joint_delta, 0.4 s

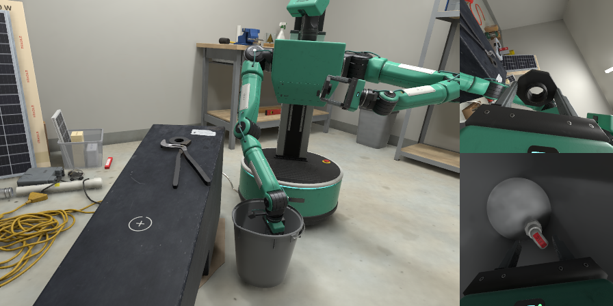R joints 39 0 -55 35 -139 74 93, 570 -80 135, -21 0 -98, -88 -43 19, 66. L joints 78 58 -93 119 14 37 -48, 464 62 752, -9 -98 16, -35 18 92, 75. Torso joints 266. Camera 1643 -118 874, -93 -14 -33, -16 98 6

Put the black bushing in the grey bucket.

R502492502479499490492500 L493498498497500502491492 T544
